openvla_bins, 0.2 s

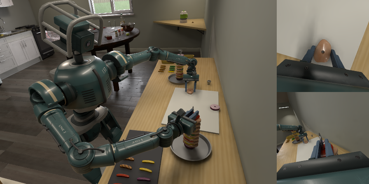R 250 92 787, 72 -38 58, 69 31 -66, 14. L 392 -13 1323, 0 98 18, -97 -5 25, 51. Base. Camera 704, -9 -86 -50

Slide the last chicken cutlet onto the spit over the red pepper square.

127 122 124 128 128 128 33 128 128 128 128 128 128 111 128 128 128
